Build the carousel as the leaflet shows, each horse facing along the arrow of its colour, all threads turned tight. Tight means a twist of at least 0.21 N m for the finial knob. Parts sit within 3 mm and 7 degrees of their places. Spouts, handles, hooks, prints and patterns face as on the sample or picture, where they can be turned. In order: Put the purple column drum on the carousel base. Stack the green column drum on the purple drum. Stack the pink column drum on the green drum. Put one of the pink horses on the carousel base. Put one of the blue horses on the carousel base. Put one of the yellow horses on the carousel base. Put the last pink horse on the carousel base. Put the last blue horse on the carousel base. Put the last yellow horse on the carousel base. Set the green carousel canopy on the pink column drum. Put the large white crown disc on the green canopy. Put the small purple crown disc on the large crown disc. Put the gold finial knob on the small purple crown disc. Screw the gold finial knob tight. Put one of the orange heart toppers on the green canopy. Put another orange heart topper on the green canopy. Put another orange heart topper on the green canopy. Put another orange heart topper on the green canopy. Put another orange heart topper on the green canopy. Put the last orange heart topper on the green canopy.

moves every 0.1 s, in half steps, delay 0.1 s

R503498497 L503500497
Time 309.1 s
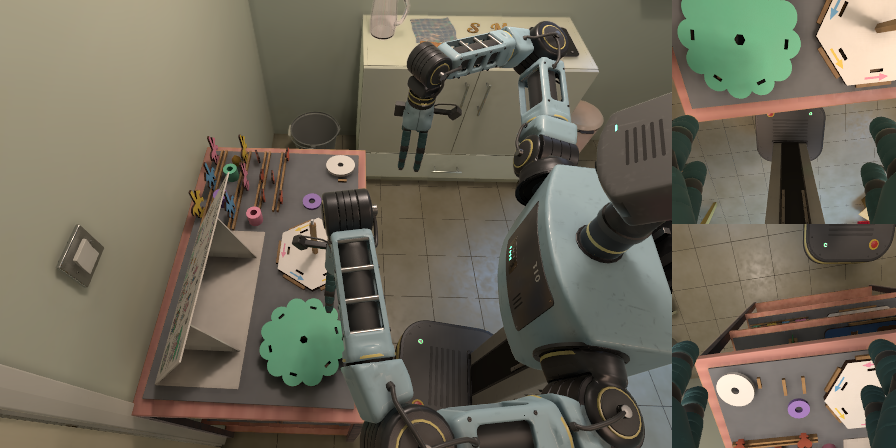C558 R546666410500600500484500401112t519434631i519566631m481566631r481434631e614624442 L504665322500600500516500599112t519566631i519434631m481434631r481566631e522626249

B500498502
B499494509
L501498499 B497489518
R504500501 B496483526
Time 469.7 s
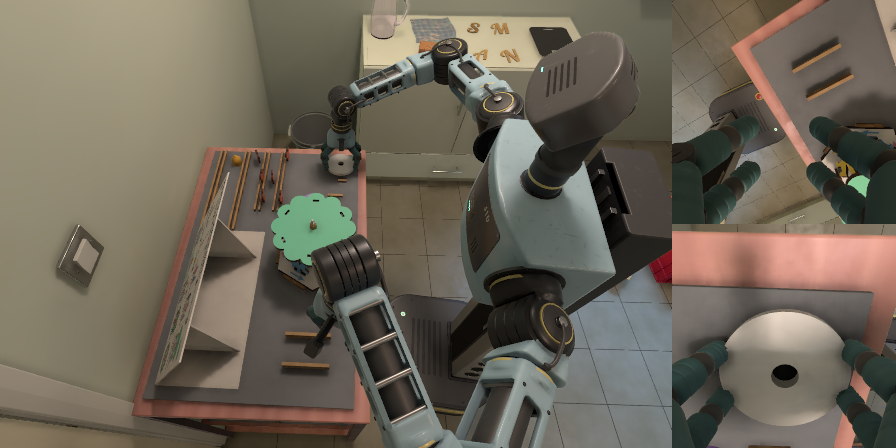C558 R503722446499599489600501500073t518456631i519545631m481545631r481456631e576650471 L503654294500600500415500553033t519525631i519475631m481475631r481525631e538627232

R484402412503494500500
R479394387504492499500
R476388372506490500500
R473388367506488500500
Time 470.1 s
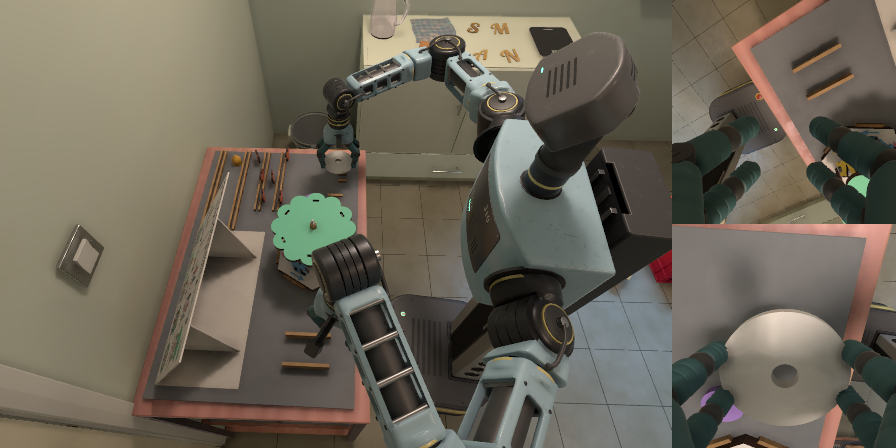C558 R500708435499600490600501503073t518456631i519545631m481545631r481456631e571647470 L503654294500600500415500553033t519525631i519475631m481475631r481525631e538626232

R475392365506488500500
R475400365506488500500
R475416363506488500500e392470429
R473432355506486500500
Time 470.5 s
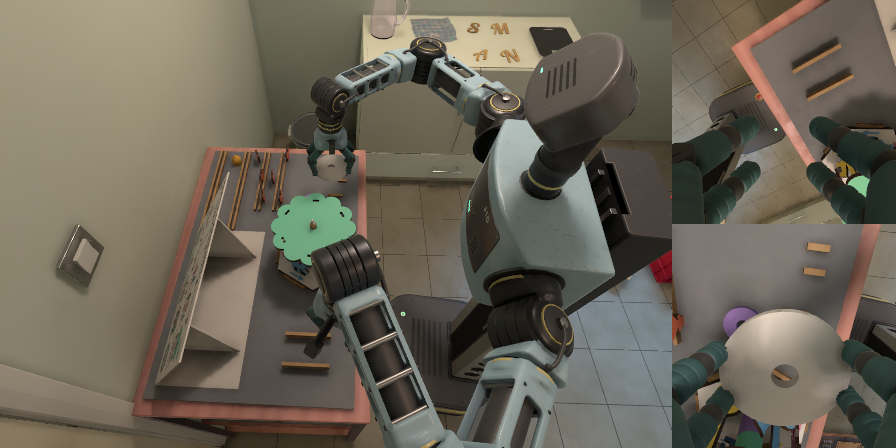C558 R496690413500600494600501510073t518456631i519545631m481545631r481456631e556645464 L503654294500600500415500553033t519525631i519475631m481475631r481525631e538626232

R472448346506486500500
R469458340506486500500
R471466344504486501500
R475474357504488501500
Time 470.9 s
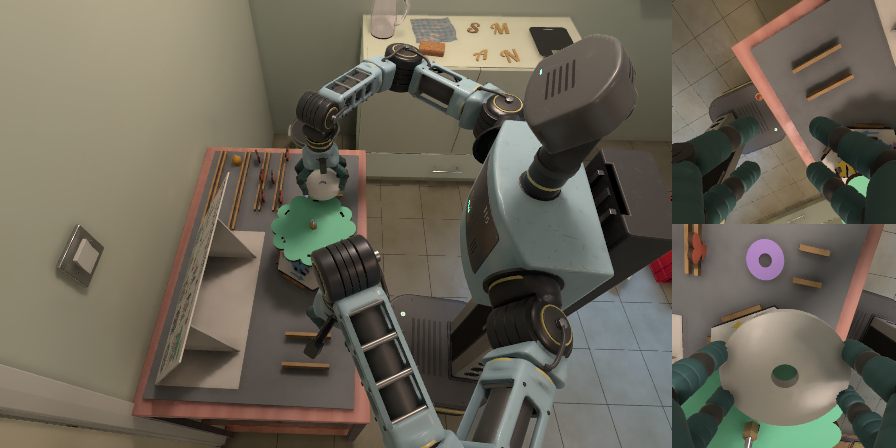C558 R490681390501600498598499517073t518456631i519545631m481545631r481456631e538640449 L503654294500600500415500553033t519525631i519475631m481475631r481525631e538627232

R483492388503492503500
R488508422
R493512459
R497510483499498501500
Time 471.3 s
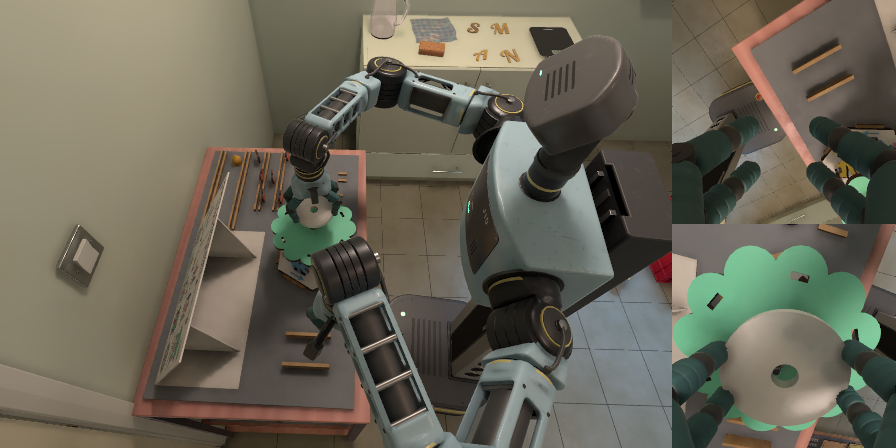C558 R487678369501600501597499523073t518456631i519545631m481545631r481456631e528638432 L503654294500600500415500553033t519525631i519475631m481475631r481525631e538627232

hold
hold
hold
hold
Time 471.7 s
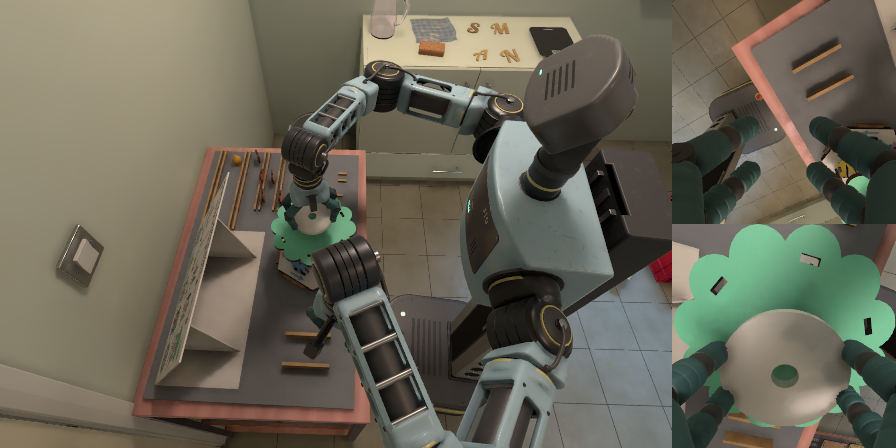C558 R486680367500600500597500523073t518456631i519545631m481545631r481456631e527638430 L503654294500600500415500553033t519525631i519475631m481475631r481525631e538627232

R503508503499500501500
R503518503
R503530503
R503534503
R503532503
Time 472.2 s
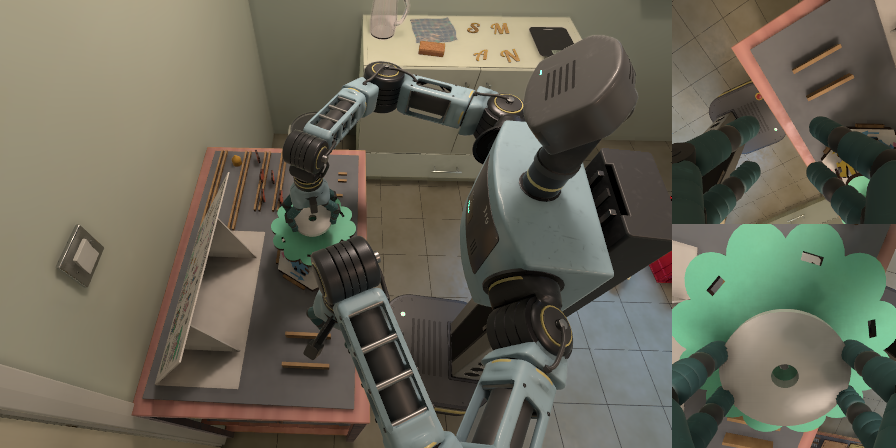C558 R486682367500600500597500523073t518456631i519545631m481545631r481456631e527640431 L503654294500600500415500553033t519525631i519475631m481475631r481525631e538627232

R503528503
R503524503
R501520501
hold
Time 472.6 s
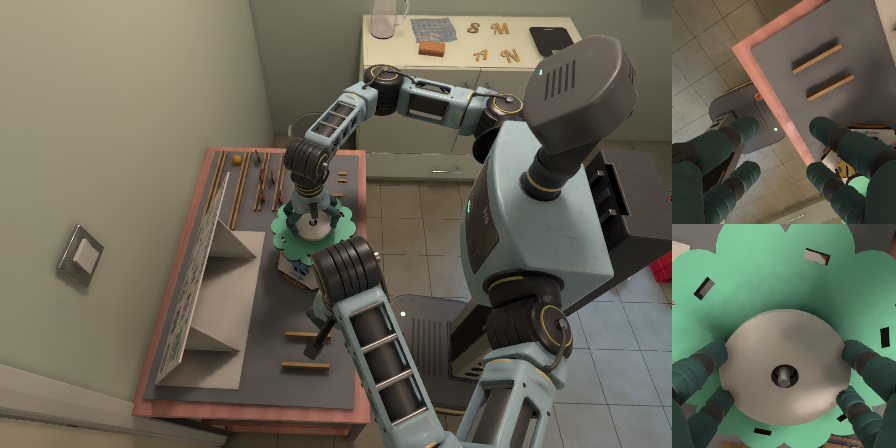C558 R486687367500600500597500523073t518456631i519545631m481545631r481456631e527642431 L503654294500600500415500553033t519525631i519475631m481475631r481525631e538627232

hold
R504502501
hold
hold
